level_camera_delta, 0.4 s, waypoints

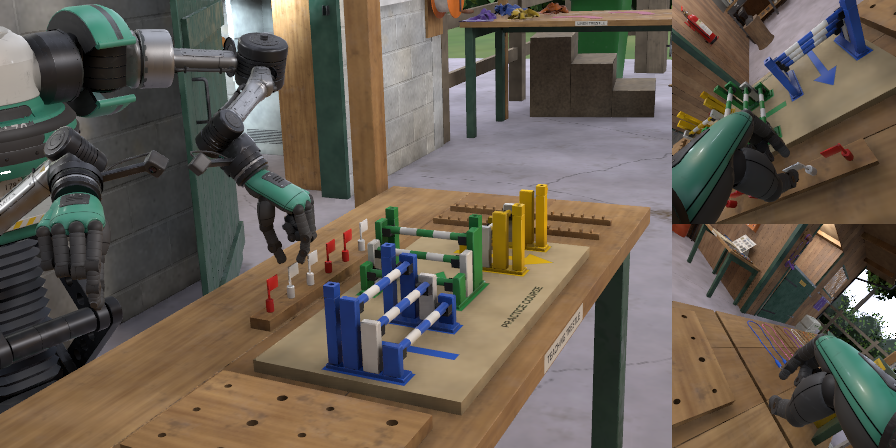R -303 373 969, 9 91 -41, 18 -42 -89, 12, tips 15 28 124, 15 66 125, 6 43 74, -10 40 66, -21 39 60. L -98 458 1324, 6 100 -4, -92 6 39, 8, tips 15 -30 124, 16 -63 125, 6 -44 75, -10 -40 66, -22 -39 59. Base. Camera 1345, -2 30 95, 100 6 0

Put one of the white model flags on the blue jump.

R500500500500500500499t500500500i500500500m500500500r500500500l500500500 L501521500500499500495t500496500i500503501m499500499r500500500l500500499 B500500500
